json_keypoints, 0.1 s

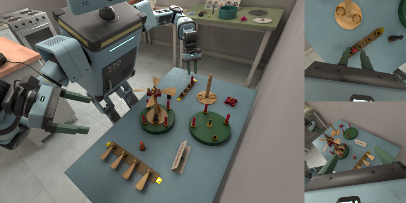R 380 -383 380, 51 62 -59, 77 -64 -1, 110. L 389 316 102, 29 -30 -91, -73 -69 0, 32. Base. Camera 740 -487 700, -48 53 -70, 80 59 -10
{"right": {"points": [318.7, -457.8, 451.5, 330.0, -341.4, 381.2, 429.9, -424.5, 379.7]}, "left": {"points": [354.5, 352.3, 210.8, 370.1, 298.5, 101.6, 407.6, 334.0, 101.7]}, "base": [0.0, 0.0, 0.000]}

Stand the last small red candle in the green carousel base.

{"right": {"points": [318.9, -457.6, 451.3, 330.2, -341.2, 381.0, 430.1, -424.4, 379.5]}, "left": {"points": [357.7, 349.7, 189.8, 373.3, 295.9, 80.7, 410.8, 331.4, 80.7]}}
